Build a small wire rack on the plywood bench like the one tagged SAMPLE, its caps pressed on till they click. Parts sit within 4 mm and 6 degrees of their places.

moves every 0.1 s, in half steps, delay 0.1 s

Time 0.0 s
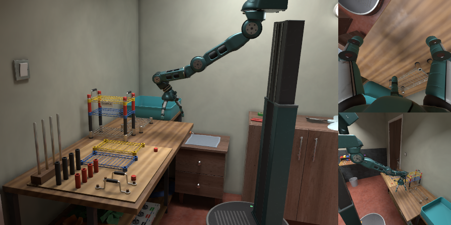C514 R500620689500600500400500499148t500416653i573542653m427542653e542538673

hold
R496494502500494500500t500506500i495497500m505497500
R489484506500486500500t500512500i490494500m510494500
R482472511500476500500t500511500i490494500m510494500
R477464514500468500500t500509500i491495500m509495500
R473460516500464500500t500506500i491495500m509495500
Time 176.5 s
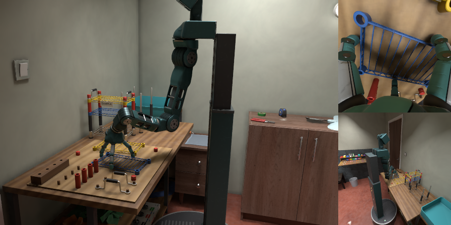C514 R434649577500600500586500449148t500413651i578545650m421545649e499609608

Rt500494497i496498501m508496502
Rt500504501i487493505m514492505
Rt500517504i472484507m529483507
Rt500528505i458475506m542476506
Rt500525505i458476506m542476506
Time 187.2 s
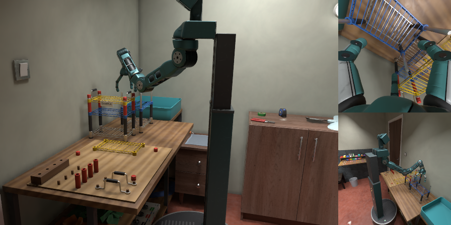C514 R429585722504600499485499401121t500425653i556532652m442534652e463570673

R426468421498476496500t500509500i489494500m511494500
R426470418498474496500t500508500i489494500m511494500
R428478415500472497500t500508500i489494500m511494500
R434486412500472500500t500509500i490494500m511494500
R445496406503470503500t500510500i490494500m510494500
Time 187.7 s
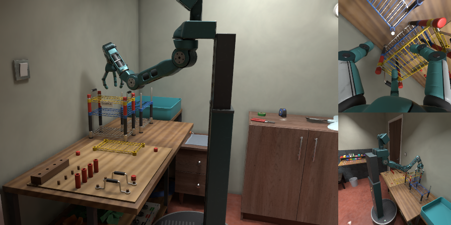C514 R409577698508600500511499401083t500442653i538522652m459524652e449564658

R456504396504468504500t500510500i490494500m510494500
R468514391507466504500t500510500i490494500m510494500
R476518391506466505500t500512500i495497500m510494500
R485522390506468505500t500512500i496497500m504498500
R491524390504470504500t500512500i497498500m504498500
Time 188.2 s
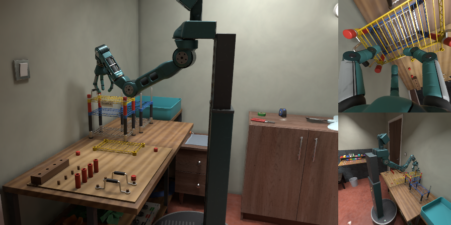C514 R401580673503600507537505407054t500457653i527516652m472516652e448571644

R498526391503470503500t500513500m503498500
R502530392501470501500t500503499i496498499m505497499
R506534393500472500500t500505498i491495497m510494497
R511538395499472499500t500501500i499500500m499500500
R514542397497474497500t500505499i498499499m502499499
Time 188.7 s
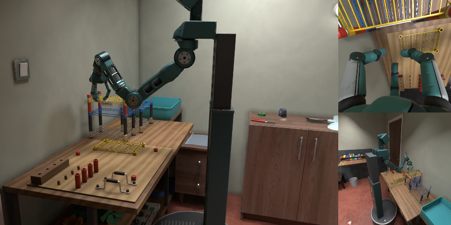C514 R401588645499600510560508421035t500469652i520512651m480512651e453582626

R515542398494474498500t500500501i504502502m496502502
R515542398494474498500i501501500m499500500
R515544398494474498500t500502499i497498499m504498499
R518544398497474497500t500502500i502501500m499501500
R518544398497474497500m498501501
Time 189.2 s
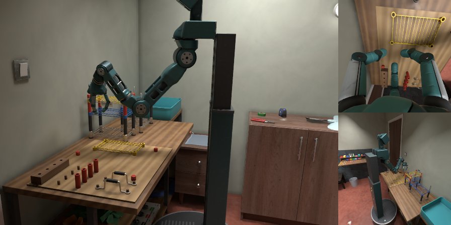C514 R406600615500600506579504439033t500472652i521512651m479512651e464592611

R518544398496474499500t500500501
R518546398494476498500
R518546398496474499500
R517546400496474499500i500500501
R517546400496474499500
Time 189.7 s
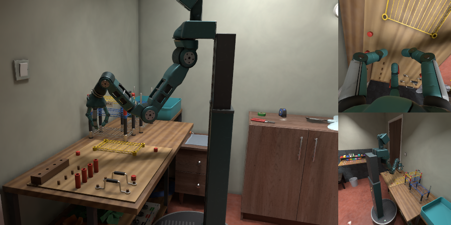C514 R410611591500600504590502457038t500472653i524514652m477513652e471596603

R517546400497474500500
R517546400497474500500
R517546400497474500500
R515544401497474500500
R514542408496476502500
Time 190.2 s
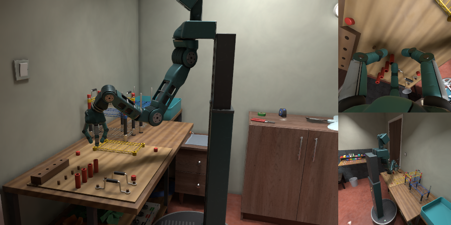C514 R415624562500600502598500482038t500472653i524514653m477513652e479597594

R511534427496482502500
R508524449497486500500
R504512474
R502504491
R500500500
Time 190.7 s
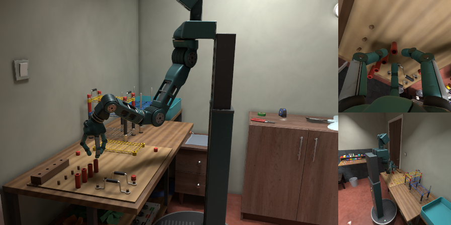C514 R417630550500600501600500493038t500472653i524514653m477513652e481596590

hold
hold
R499516501t500505500i495497500m504498500
R499534501499500499500
R499544501t500505500i495497500m504498500
R499538501t500505500i495497500m504498500
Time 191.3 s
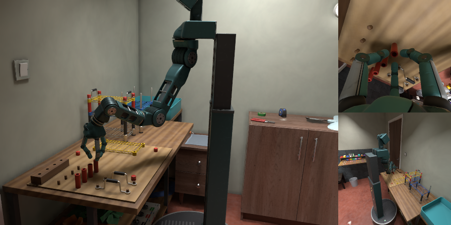C514 R417634551500600500600500492030t500477653i520511653m480512652e481597591

R500526500t500505500i495497500m504498500
R500512500t500505500i495497500m504498500
Rt500505500i495497500m504497500
Rt500505500i495497499m504497500
R500500500t500502499i496498498m502499499
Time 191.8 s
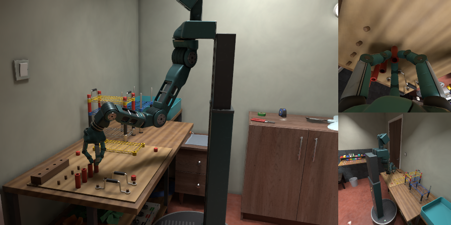C514 R417639551500600500600500492018t500483653i514508654m484509653e482598592

Rt500506497i491495495m507496496
Rt500510495i487492492m512493493
Rt500511494i485492491m514492492
R500496500
R500476500i486492492
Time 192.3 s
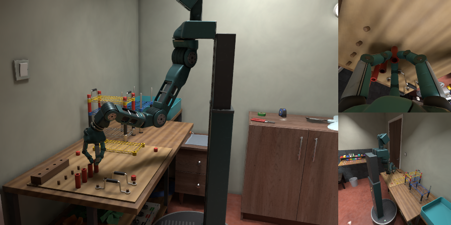C514 R417639551500600500600500492015t500484652i513507652m485508652e482598592

R500450500
R500432503
R498424511500502500500
R495420536500508500500
R492420560501512499500
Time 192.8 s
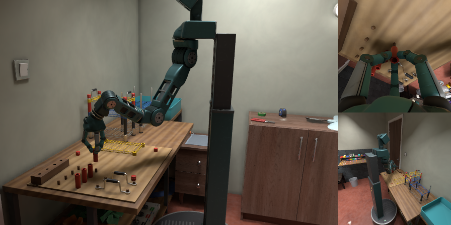C514 R417624552500600499600500491015t500484652i513507652m486508652e480596590

R486426582501516499500
R484436593501518499500
R481444600501520499500
R479450602501520499500
R478454603501518499500
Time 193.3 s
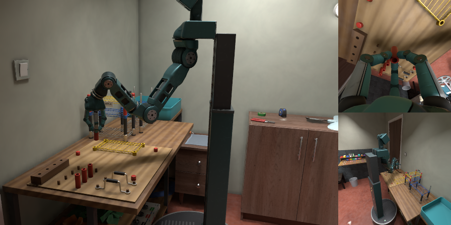C514 R413607575500600499597500476015t500484652i513507652m486508652e473594595

R475458604503518500500
R472460606501520501500
R471464605501520501500
R470466607501520501500
R467468607501518501500
